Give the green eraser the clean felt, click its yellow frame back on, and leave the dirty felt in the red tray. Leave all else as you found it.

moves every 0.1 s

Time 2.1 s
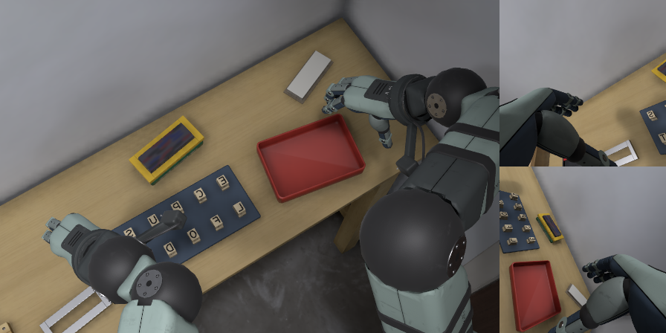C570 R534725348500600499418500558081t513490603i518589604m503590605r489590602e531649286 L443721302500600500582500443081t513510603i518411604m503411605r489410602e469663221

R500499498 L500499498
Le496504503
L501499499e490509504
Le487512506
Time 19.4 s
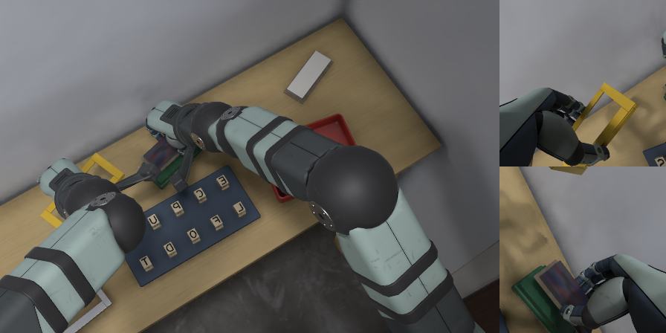C570 R463761356500600500422500563029t513516605i518558605m504557605r490556602e521666303 L433738326500600500575500434050t512493605i517430608m503432606r489432602e429660255

R512491499500502500500
R525484498500505500500
R541482498500507500500
R552488498500508500500
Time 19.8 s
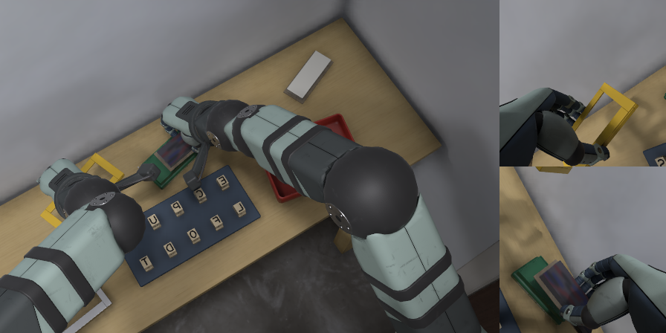C570 R472757356500600500426500567029t513516605i518558605m504557605r490556602e527661300 L433738326500600500575500434050t512493605i517430608m503432606r489432602e429660255

R559493498500508500500
R562498498500509500500
R562500498500509500500
R561501497500509499500
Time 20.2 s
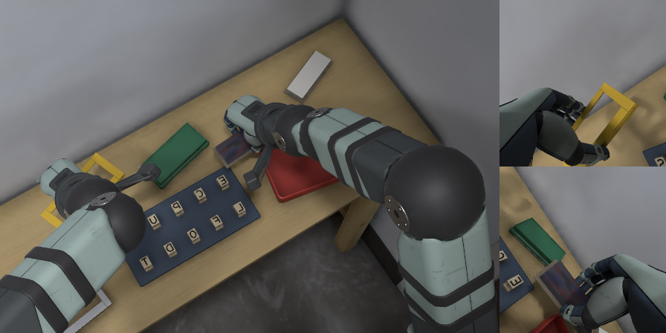C570 R497755355500600500435499576029t513516605i518558605m504557605r490556602e541654298 L433738326500600500575500434050t512493605i517430608m503432606r489432602e429660255

R558505497500509499500
R554510497500508500500
R541515498500506500500
R526516499500505500500
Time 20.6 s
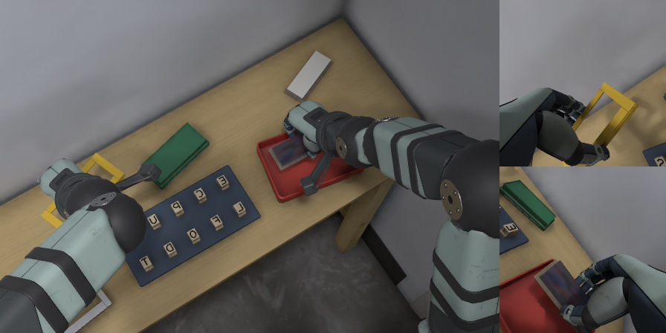C570 R518759354500600500444500583029t513516605i518558605m504557605r490556602e552652299 L433738326500600500575500434050t512493605i517430608m503432606r489432602e429660255

R512510500
R504503499
R500499499500500499500t499515496m500497499r500498499
R500499498
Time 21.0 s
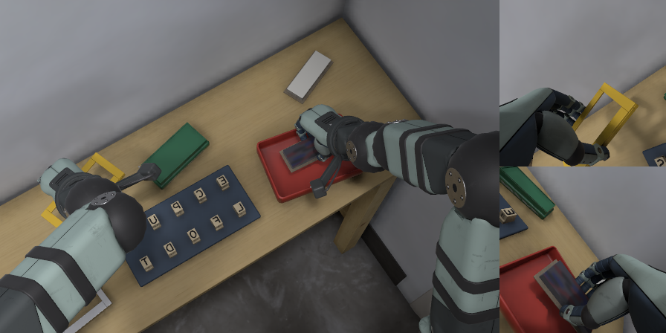C570 R522762354500600500446500584029t513516604i518558605m504557605r490556602e553653301 L433738326500600500575500434050t512493605i517430608m503432606r489432602e429660255

hold
R500501499
R500509498
R499518496
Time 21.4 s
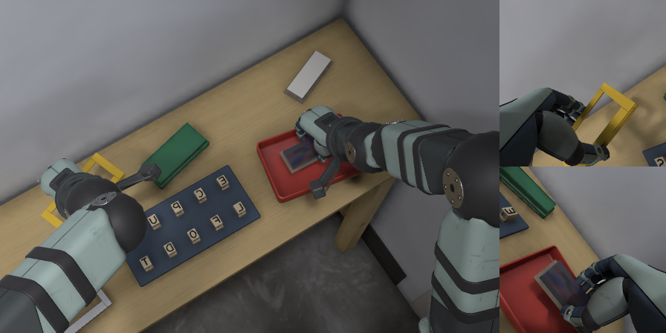C570 R522763354501600500446500584029t512516604i518558605m504557605r490556602e553654302 L433738326500600500575500434050t512493605i517430608m503432606r489432602e429660255

R499524496500499501500
R499524498
R500519499
R500513499
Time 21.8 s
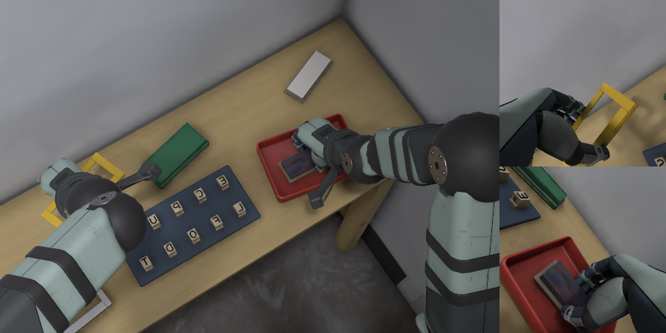C570 R521773353500600500445500584029t512516604i518558605m504557605r490556602e552660309 L433738326500600500575500434050t512493605i517430608m503432606r489432602e429660255

R500506498
hold
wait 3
R500499499t500511499i500494499m500497500r500498499
R500498499t500504500i500498500m500499500r500499500
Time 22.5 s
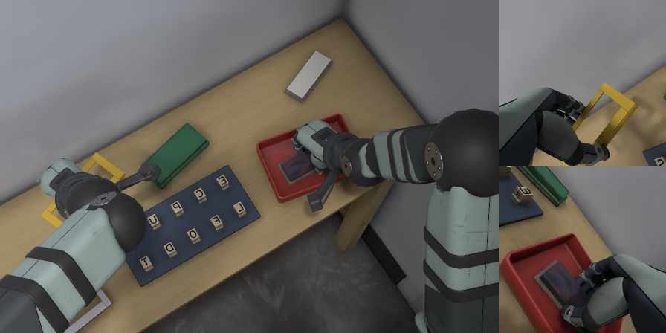C570 R521774353500600500445500584030t512516604i518558605m504558605r490556602e551661311 L433738326500600500575500434050t512493605i517430608m503432606r489432602e429660255

Rt500499500i500501500m500501500r500501500
hold
Ri500501500m500501500r500501500
Rt500499500i500501500m500501500r500501500
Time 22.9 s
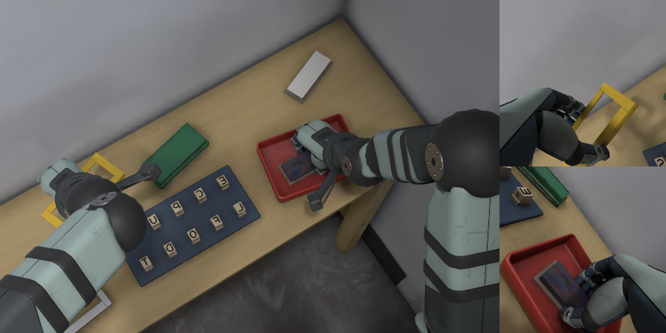C570 R521774353500600500445500584033t512514604i518560606m503559605r490558602e551661310 L433738326500600500575500434050t512493605i517430608m503432606r489432602e429660255

R500496499t500497500i500503500m500503500r500503500
R500491499t500493500i500508500m500509500r500509500
R501484499t500492500i500511500m500512500r500513500
R501477500r500511500
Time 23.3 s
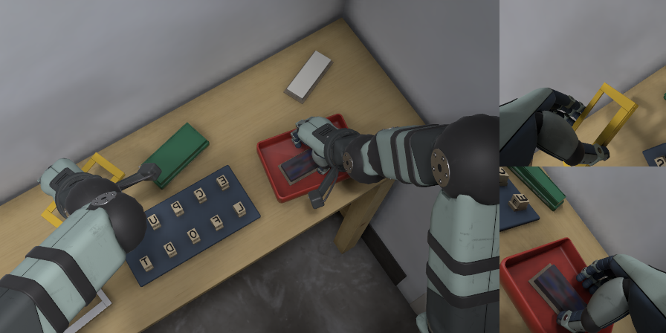C570 R521771353500600500445500584046t512508604i518567606m503567605r489566602e552658308 L433738326500600500575500434050t512493605i517430608m503432606r489432602e429660255

R500470508500496500500t500498500
R500467519500491500500
R501470534500488500500
R502477546500486500500
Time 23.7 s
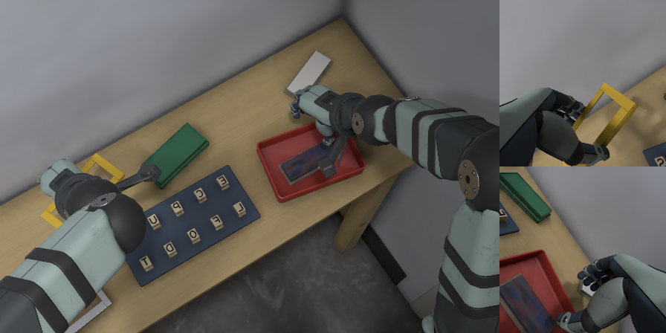C570 R521757364500600500435500576053t512506604i518571606m503572605r489572602e557655304 L433738326500600500575500434050t512493605i517430608m503432606r489432602e429660255

R502488553500485499500 Lt501458489r501503500
R501499554500485499500
R501512548500486500500
R501521540501487500500
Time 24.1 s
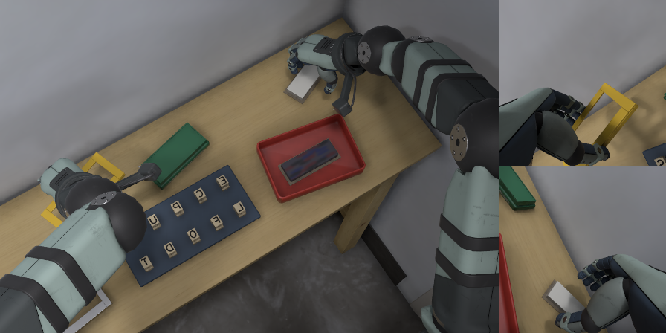C570 R522759385500600499420501560053t512506604i518571606m503572605r489572602e560666316 L433738326500600500575500434050t511493605i517430608m503432606r490431602e429660255

R501522528501490500500
R500519517501493500500
R500510507501496501500
hold
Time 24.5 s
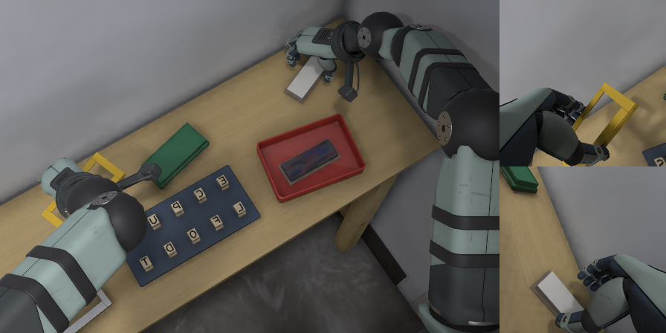C570 R522766392500600500415500553053t512506604i518571606m503572605r489572602e560678325 L433738326500600500575500434050t511493605i517430608m503432606r490431602e429660255

R499499499
hold
R499500499t500503500i500499500m500498500r500498500
R500505502t500507500i500496500m500495500r500495500
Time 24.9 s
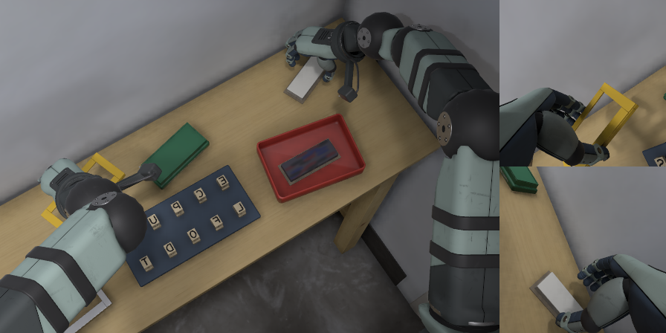C570 R522766392500600500415500553051t512507604i518571606m503571605r490571602e560678325 L433738326500600500575500434050t511493605i517430608m503432606r490431602e429660255

R500512505m500495500
R500516505t500505500i500495500m500495500r500495500
R500516503t500504500i500495500m500495500r500495500
R500514501t500504500i500495500m500495500r500495500
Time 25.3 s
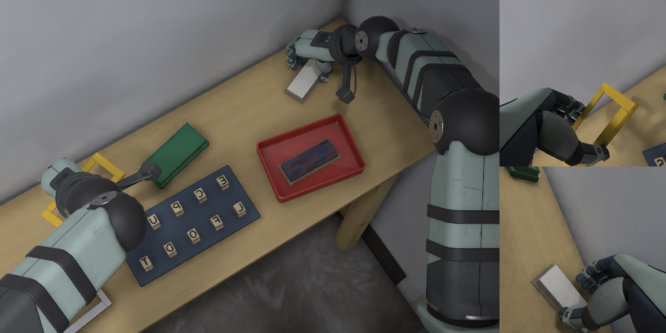C570 R522773394500600500415500553038t512514604i518565606m503564605r490565602e560683328 L433738326500600500575500434050t511493605i517430608m503432606r490431602e429660255

R499511499t500504500i500494500m500495500r500495500
R499506499t500504500i500494500m500495500r500495500
Rt500504500i500494500m500495500r500495500
Rt500499500i500499500m500495500r500495500
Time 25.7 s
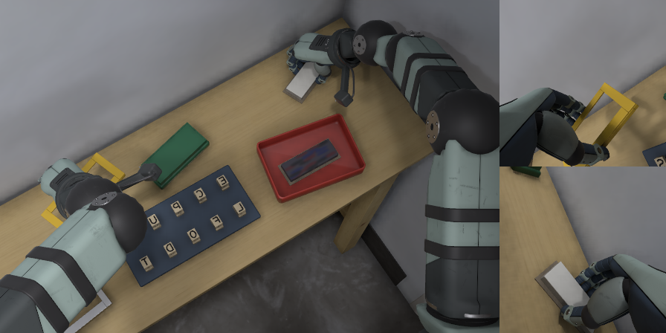C570 R522775394500600500415500553031t512516605i518560606m503559606r490559602e559685329 L433738326500600500575500434050t511493605i517430608m503432606r490431602e429660255

Rt501504499i499497499m500499499r500495500
Rt501510498i499494498m500499499
Rt501516497i500492498m500498499r500498500
Rt501516497r500498499
Rm500497499r500497499
hold
R500499498t500515497i499492498r500498499
R500497498
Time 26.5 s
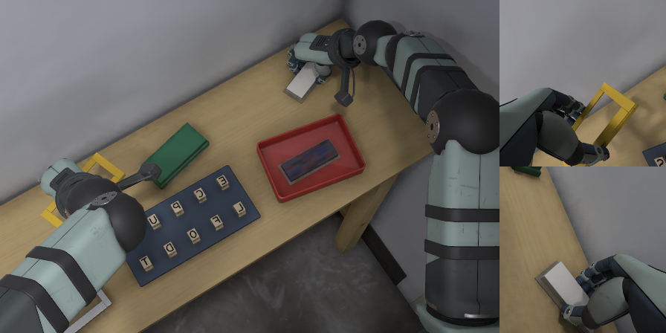C570 R522776394500600500415500553030t513516604i518559605m503558605r489557602e559685329 L433738326500600500575500434050t511493605i517430608m503432606r490431602e429660255

R500494499
R500489499
R500485499
R500482498
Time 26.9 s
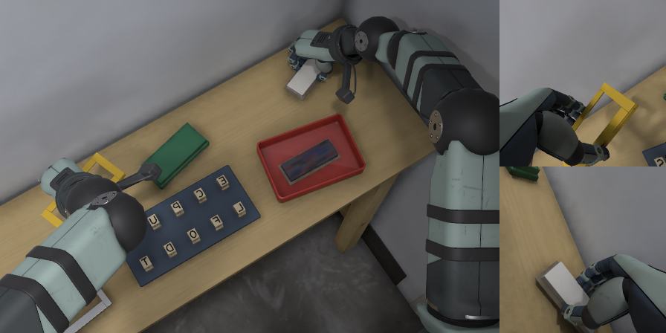C570 R522772395500600500415500553029t513517604i517559605m503558605r489557602e560683328 L433738326500600500575500434050t511493605i517430608m503432606r490431602e429660255

R499483498
R499488499 Lt502459489r500504500
hold
R500499499
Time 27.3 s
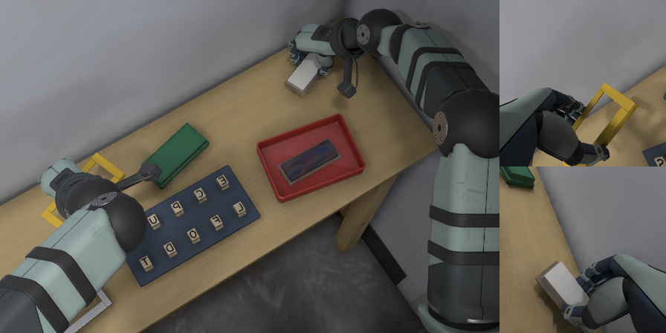C570 R522768394500600500415500553029t513517604i517559605m503558605r489557602e560680326 L433738326500600500575500434050t512493605i517430608m503432606r490432602e429660255

hold
R499497497 L501501498500501500500
R497486490500501499500 L508510494500506500500
R492475480499501498500 L517521490500513500500
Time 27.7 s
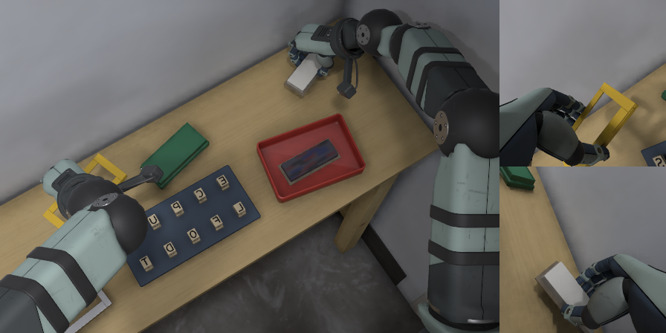C570 R522766393500600500415500553029t513517604i517559605m503558605r489557602e560678325 L434739326500600500573500431050t512493605i517430608m503432606r490432602e429660255

R481470466499502497500 L524531486500519500500
R470472456499503497500 L528536484500522500500
R458481456499503497500 L525532486500520500500
R450492460499503497500 L519524489500515500500
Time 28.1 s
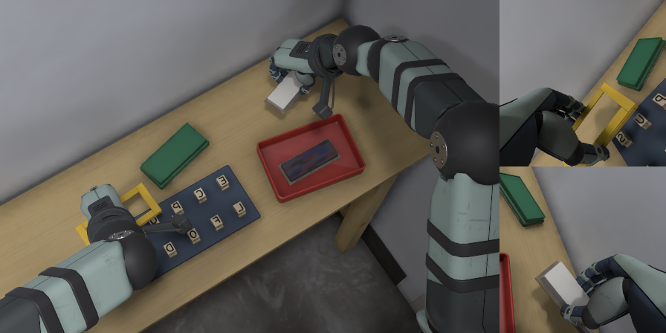C570 R511755378504600499417504556029t513517604i517559605m503558605r489557602e552663314 L445753320499600500551500414050t512493605i517430608m503432606r490432602e426664257

R446499464499503497500t499515497 L511513494500508499500
R445500465499503497500 Lt503458489r500503500
R445500465499504497500 L500500499
R445502465499504497500
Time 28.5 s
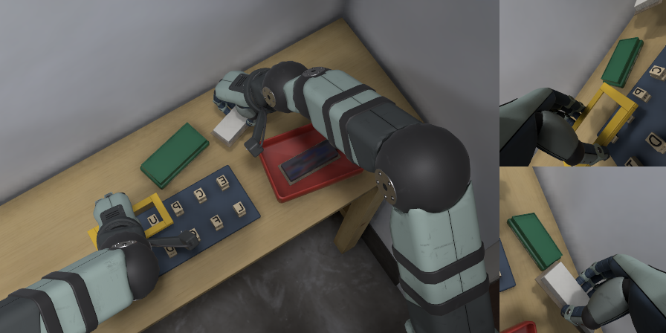C570 R491755365508600497420508559029t512517604i517559605m503559605r489557602e536660305 L448756319500600500544500410050t512493605i517430608m503432606r489432602e425665258

R445510473499503498500
R447517483499502498500
R459522492499502498500
R473521497e480522509
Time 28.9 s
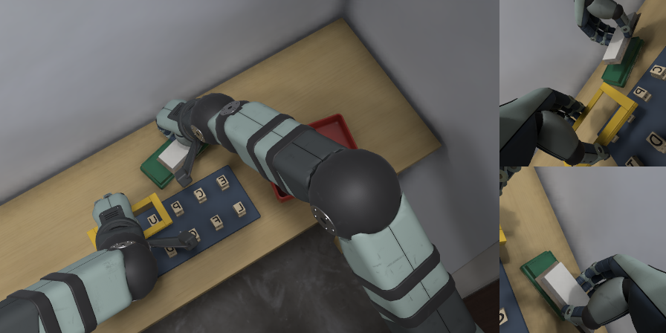C570 R469760355512599495423512562029t512517604i517559605m503559605r489558602e521666302 L447756319500600500544500410050t513493605i517430608m503432606r489432603e425665258

R488513499500501500500e492514509
Re498507505
hold
R501499499
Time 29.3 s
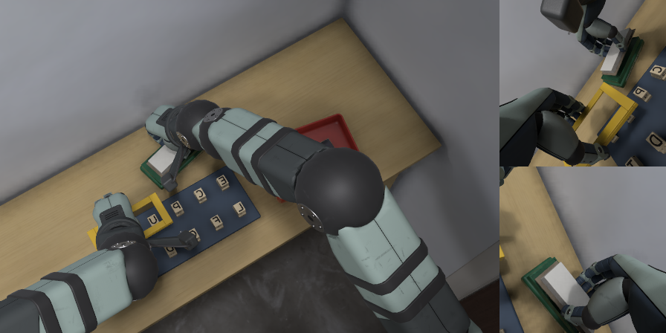C570 R464765355513599495424513564029t512517604i517559605m503559605r489558602e519669304 L448756319500600500544500410050t513493605i517430608m503432606r489432603e425665258

R500500500
R500504501500501500500 Lt501459489r500502500
R500508502500502500500
R499507501
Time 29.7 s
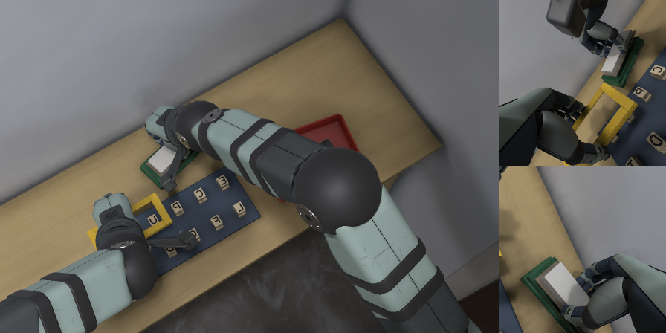C570 R464767356513599495425513565029t512517604i517559605m503559605r489558602e518670304 L447756319500600500544500410050t512493605i517430608m503432606r489431603e425665258

R498504500
R497501499
R497502499500500501500e501505507
R498502499499500503500e507504511
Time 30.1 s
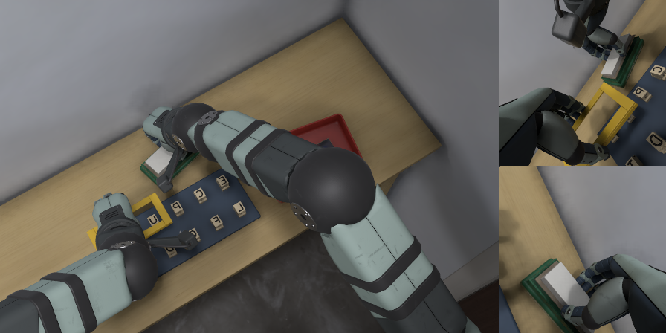C570 R462768356512599495425513565029t512517604i517559605m503559605r489558602e517672305 L447756319500600500544500410050t512493605i517430608m503432606r489431603e425665258

R500502500500500506500e511503513
R501502499503500508500
R502502499506500508500
R502501498505500505500
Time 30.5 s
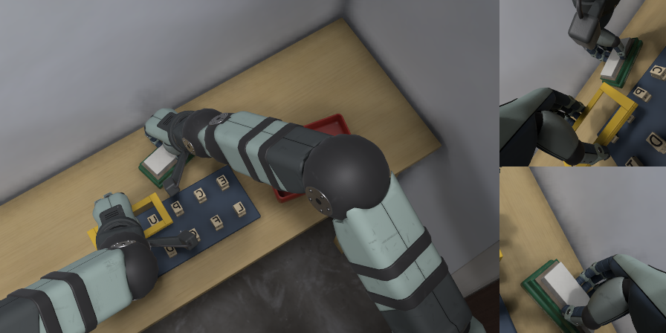C570 R462769356502600498424503565029t512516604i517559605m503558605r489558602e521671308 L448756319500600500544500410050t512493605i517430608m503432606r489431603e425665258

R501500499
hold
hold
Rt501511498i500495499m500498500r500498500
Rt500504500i500498500m500499500r500499500 Lt500459489r500503500
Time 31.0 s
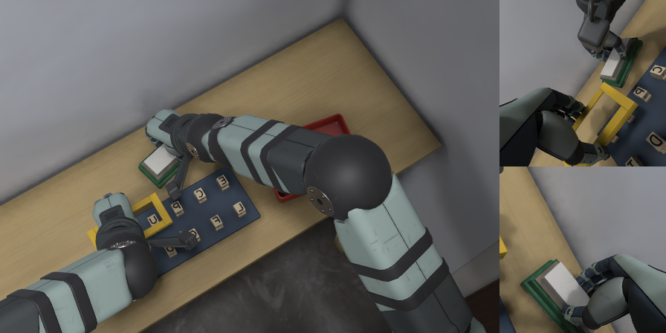C570 R462769356501600500424501565030t512516604i517559605m503559605r489558602e521671308 L448756319500600500544500410050t512493605i517430608m503432606r489431603e425665258

Rt500499500i500501500m500501500r500501500
hold
Rt500499500i500501500m500501500r500501500
Ri500501500m500501500r500501500
Rt500497500i500503500m500503500r500503500
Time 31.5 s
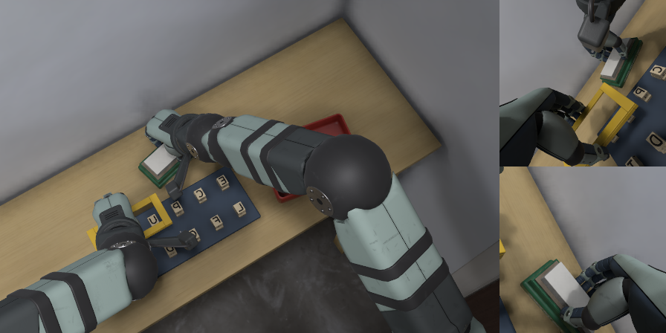C570 R462769356501600500424501565034t512514604i517561605m503560605r489559602e521671308 L448756319500600500544500410050t511493605i517430608m503432606r489431603e425665258

Rt500495500i500507500m500507500r500508500
Rt501496500r500508500
Rt501499500 L501499499
Rm500502500
hold
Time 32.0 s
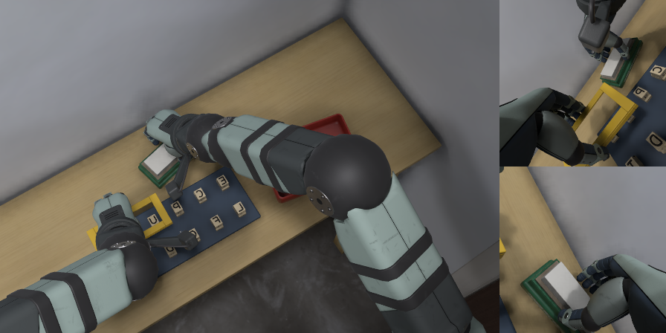C570 R462769356501600500424501565044t512511604i517567605m503567605r489567602e521671308 L448756319500600500544500410050t511493605i517430608m503432606r489431603e425665258

R501497499
R501489499
R503479499
R514472499500501501500
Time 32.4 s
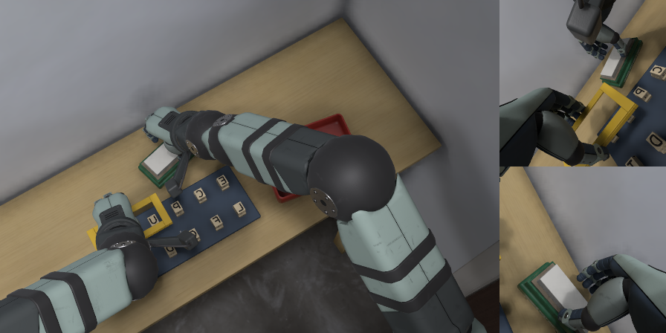C570 R462767356501600500424501565044t512511604i517567605m503567605r489568602e523669307 L448756319500600500544500410050t511493605i517430608m503432606r489431603e425665258

R526469499 L502499501501500501500
R535468501500502500500 L506497510502498501500
R539469504500502500500 L511496521503496502500
R538471510500502500500 L515496533504494502500
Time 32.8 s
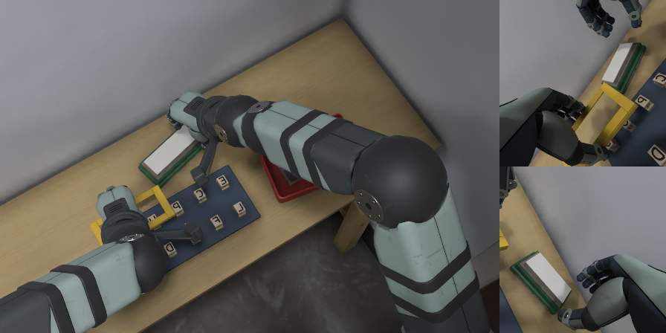C570 R475753356500600500426500567044t512511604i517567605m503567605r489568602e534659303 L449755323499600502547502412050t511493605i517430608m503431606r489431603e429665261

R535473516500502500500 L518498541505492502500
R534474517 L519500544506491502500
R532475515500502500500 L519502543506491503500e536520530
R527479510 L518508540506492503500e536525529
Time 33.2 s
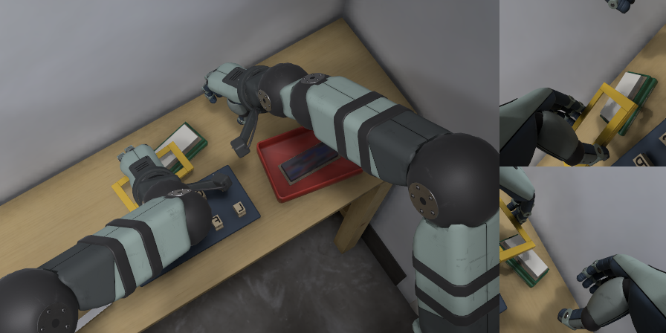C570 R489742363500600500428500569044t512511604i517567605m503567605r489568602e546654301 L456755342495599509557510418050t511493605i517430608m503431606r489431603e444670273

R520485506 L516515536505493502500
R511492502 L511517527505494502500
L507516518504495502500
L503510508
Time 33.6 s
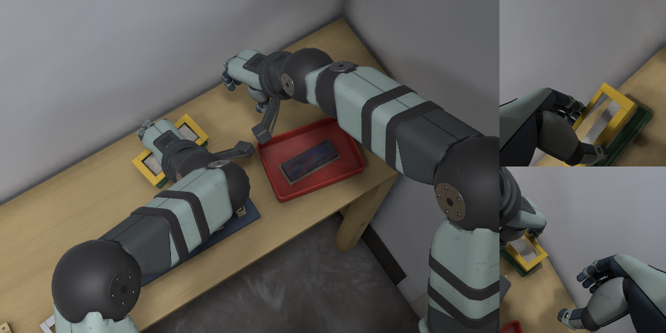C570 R494738365500600500428500569044t512511604i517567605m503567605r489568602e550653300 L461762354490599514564517425050t511493605i517430608m503431606r489431603e456680282

hold
hold
hold
hold
